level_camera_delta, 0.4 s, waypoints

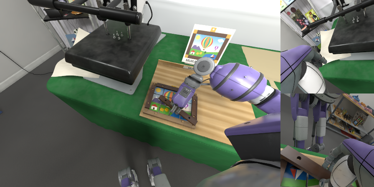R 188 462 212, 0 100 1, -68 1 -73, 22, tips 15 28 124, 24 66 125, 6 66 125, -10 42 56. L -303 112 120, 0 100 0, 28 0 -96, 96, tips 15 12 123, 21 -106 124, 4 -106 125, -13 -107 122. Base. Head -16 57. Camera 520, 0 84 55, 100 0 0

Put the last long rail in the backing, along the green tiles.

R462504466500452500485t501512497i499494499m500494498r500499501 L499500500500500500500 B500500500
